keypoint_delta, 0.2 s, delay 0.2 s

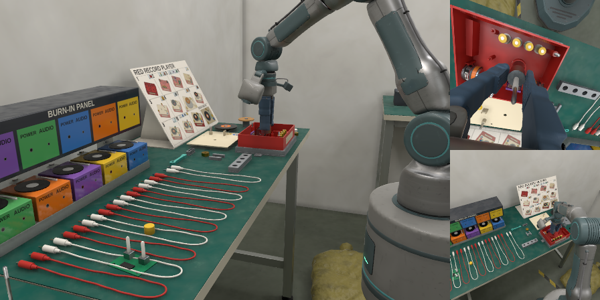R 129 303 1285, 0 100 -3, -34 -3 -94, 30. Base. Camera 382, 0 29 96, 100 1 0

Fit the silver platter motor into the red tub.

R500511501490499469510500525
